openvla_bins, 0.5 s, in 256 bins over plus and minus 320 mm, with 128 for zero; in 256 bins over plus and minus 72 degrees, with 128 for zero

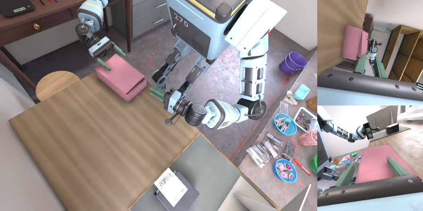R -209 -218 747, 75 66 -2, -63 71 -32, 94. L -24 -66 663, -83 -50 24, 4 -49 -87, 24. Base. Camera 1448, 15 -44 -89

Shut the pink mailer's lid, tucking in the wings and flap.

126 131 129 137 134 126 193 143 156 109 125 129 82 57 128 128 128
